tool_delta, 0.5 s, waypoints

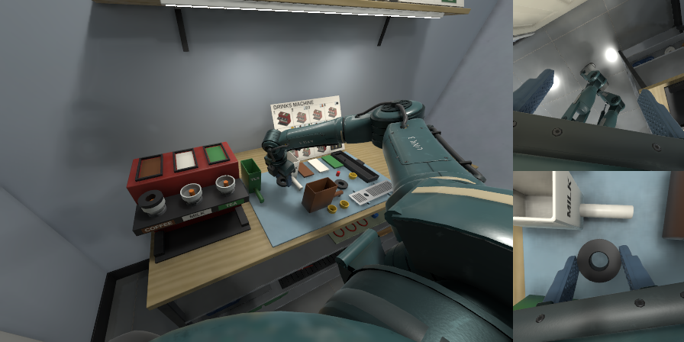R 109 460 534, 27 94 22, 62 1 -79, 53. L -505 180 -52, 1 100 1, 27 -1 96, 110. Base. Head -34 38. Camera 530, 0 62 79, 100 0 0

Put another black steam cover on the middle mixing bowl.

R426527337517499453490 L500500500 B500500500 E501500
